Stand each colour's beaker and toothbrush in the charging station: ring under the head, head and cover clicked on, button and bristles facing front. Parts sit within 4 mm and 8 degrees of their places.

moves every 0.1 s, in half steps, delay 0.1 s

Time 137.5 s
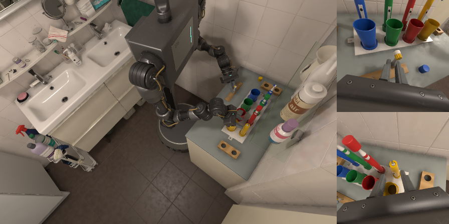C561 R566736350566574487480500402040e463733365 L575760417529562427407500463013e515729517

R437566580502480516500 L502458391500516502500e574516409
R443568583501478510500 L502458391500512502500
R450568586501474504500 L502458391500508500500
R457564593502472498500e439492438 L502456391500506500500
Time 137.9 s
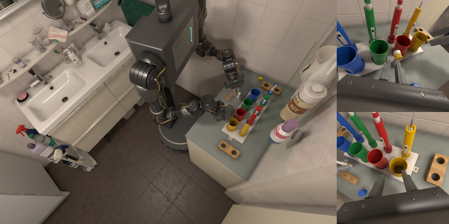C561 R553748365558581496494499400046e450734369 L576751397521562424404500473013e529732500

R461562597501470492500e451488414 L501456395500502500500
R466562598502466488500e458486433 L503454394500498500500
R472558601504466485500e463492481 L501452395500494500500
R482550600505466481500 L499448397500492500500
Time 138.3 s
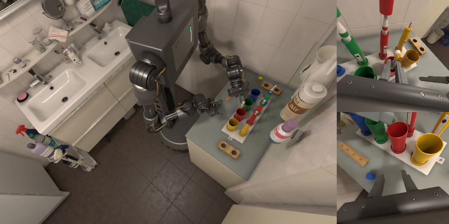C561 R546761383561579508514499401046e439733355 L577743375519562424403500475013e537731480

R502540587505470481500 L498448405500488500500
R522530568506476483500 L499448409500486500500
R537518543505486489500 L501454421500484500500
R538512525 L503460435500486498500
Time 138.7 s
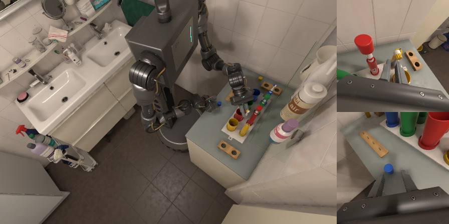C561 R545770400567571523533499406046e437732356 L576733356524562425405499468013e539728461

R526504510 L503472451500488498500
L505482465500492500500
R500500500 L503492481
hold
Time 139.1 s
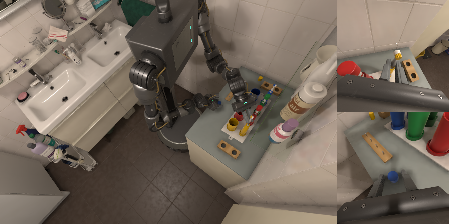C561 R550771403568569526536500407046e442733358 L577727345531562428408500461013e545723454

hold
L500500500
hold
L500502500
